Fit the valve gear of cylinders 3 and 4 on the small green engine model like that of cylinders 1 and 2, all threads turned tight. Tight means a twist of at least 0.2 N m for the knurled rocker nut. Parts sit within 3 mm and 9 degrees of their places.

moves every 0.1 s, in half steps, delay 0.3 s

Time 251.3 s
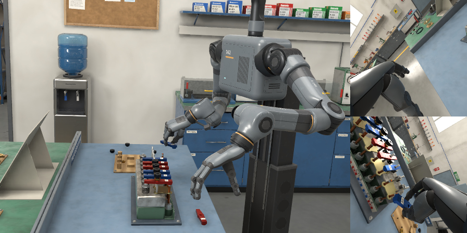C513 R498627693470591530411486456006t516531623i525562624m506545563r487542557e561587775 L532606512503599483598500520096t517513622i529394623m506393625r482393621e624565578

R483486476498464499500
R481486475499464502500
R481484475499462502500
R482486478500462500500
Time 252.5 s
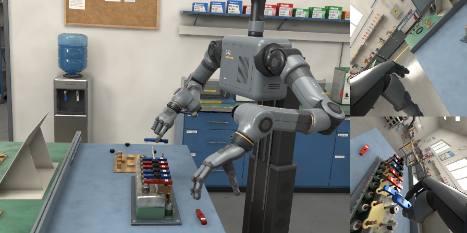C513 R486618675457590497475485404006t516531623i525562624m506545563r486542557e528571787 L532606512503599483598500520096t517513622i529394623m506393625r482393621e624565578

R502530501
R502518501
R502510501
hold
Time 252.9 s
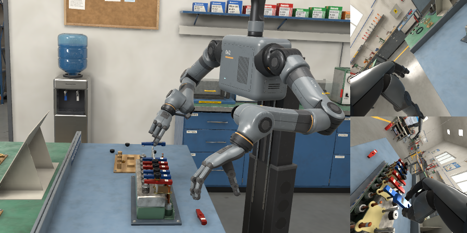C513 R483622672458590491489485402006t517531623i525562624m506545563r486543557e522569787 L532606512503599483598500520096t517513622i529394623m506393625r482393621e624565578

R500502500
hold
hold
hold
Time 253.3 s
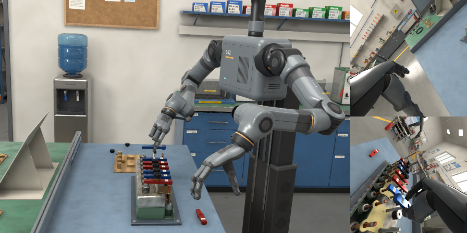C513 R484625672458590491488485402006t517531623i525562624m506545563r486543557e524570787 L532606512503599483598500520096t517513622i529394623m506393625r482393621e624565578

R502500501502506501500
R503502499503510504500
R504504500503512504500
R504508502501510503500
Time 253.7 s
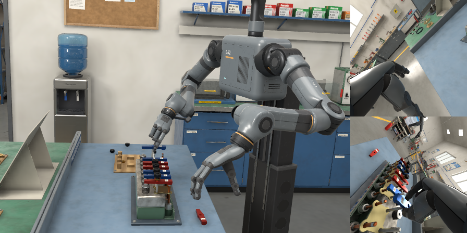C513 R484625672458590492488485402006t517531623i525562624m506545563r486543557e524570786 L532606512503599483598500520096t517513622i529394623m506393625r482393621e624565578

R502512501
R500514500
R500522500
R502530501
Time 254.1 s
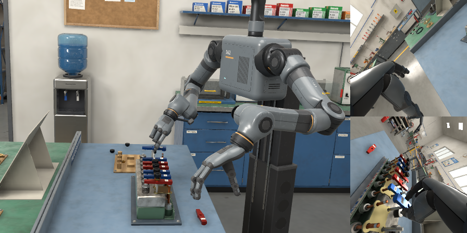C513 R484626673456590496481486403006t517531623i525562624m506545563r486543557e528574785 L532606512503599483598500520096t517513622i529394623m506393625r482393621e624565578

R502530501500496500500
R501524503500492500500
R499512502500490500500
R499504502500492500500
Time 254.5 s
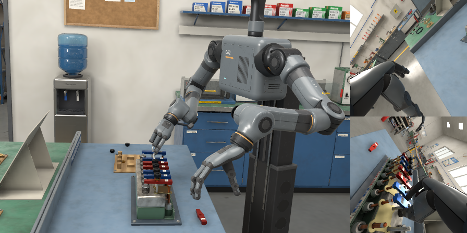C513 R484632673456590496481486403006t517531623i525562624m506545563r486543557e530576784 L532606512503599483598500520096t517513622i529394623m506393625r482393621e624565578

hold
R499500502500498500500
hold
hold
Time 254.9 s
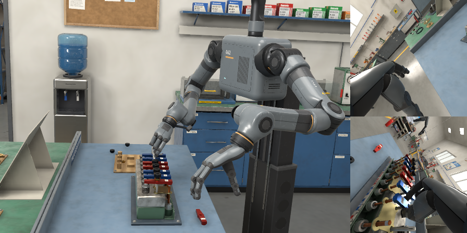C513 R484634673456590493487486402006t517531623i525562624m506545563r486543557e529575784 L532606512503599483598500520096t517513622i529394623m506393625r482393621e624565578

hold
Lm500507500r500502500
Lm500533495r502520501
Lm500555474r504551488
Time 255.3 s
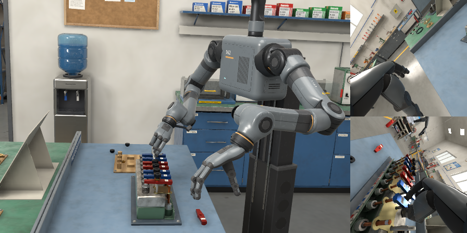C513 R484634673456590493488486402006t517531623i525562624m506545563r486543557e528575784 L532606512503599483598500520096t517513622i529394623m506393625r482393621e624565578

Li500501500m500552458r505562459
Lm500529461r503544450
hold
Lm500503491
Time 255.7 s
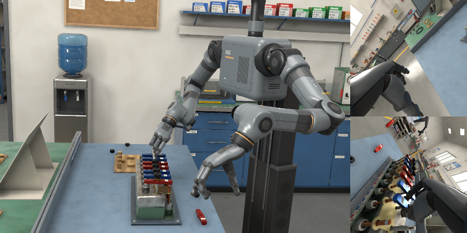C513 R484634673456590493488486402006t517531623i525562624m506545563r486543557e528575784 L532606512503599483598500520080t517513622i529394624m506438610r485430617e624565578

Lm500501494r500501494
Rt501507498i500493498 Lr500499495
Rt500502499i500498499
Rt500499500i500501500
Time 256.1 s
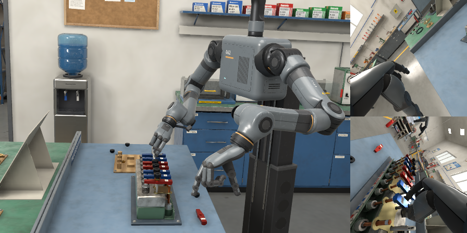C513 R484634673456590493488486402006t517531623i525562624m506545563r486543557e528575784 L532606512503599483598500520071t517513622i529395624m506456578r487461571e624565578

Rt500499500i500501500
Rt500498500i500502500
Rt500498500i500502500
Ri500502500
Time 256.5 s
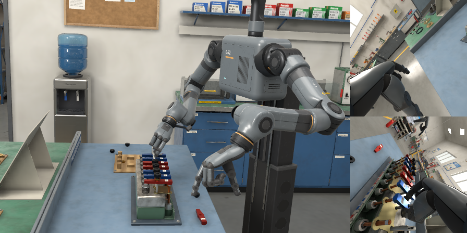C513 R484634673456590493488486402008t517529623i525564624m506545563r486543557e528575784 L532606512503599483598500520071t517513622i529395624m506456575r487460567e624565578

Rt500498500i500501500m500499503r500499503
Ri500501500m500500506r500499505
Rt500498500m500501507r500499505
Rm500500506r500499505
Rm500500505r500499505
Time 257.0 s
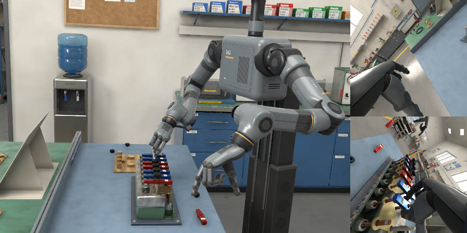C513 R484634673456590493488486402012t517527623i525566625m506544565r487542558e528575784 L532606512503599483598500520071t517513622i529395624m506456575r487459567e624565578

Rm500499504r500499504
L500498500t500497501i499508502
R503490499i500501500m500500502 L499490502t500492502i499513502
R506478501m500500501e488488505 L498480504500502500500t500488502i499515501
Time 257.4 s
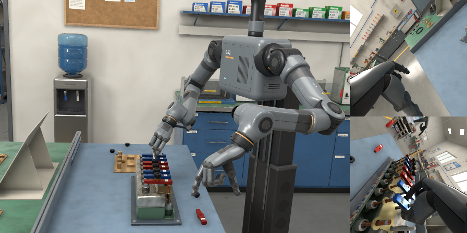C513 R484634673456590493488486402013t516526623i525567625m506544572r487541565e528575784 L532606512503599483598500520071t517513622i529395624m506456575r487459567e624565578

R508460502 L498478513500510500500t500489501i499511500
R507446504 L500480522499520502500t500489500i499510500
R495442515501506498500 L500494531499528502500t500491500i499511500
R479448534500514496500 L500510536502534501500t500490500i499511500
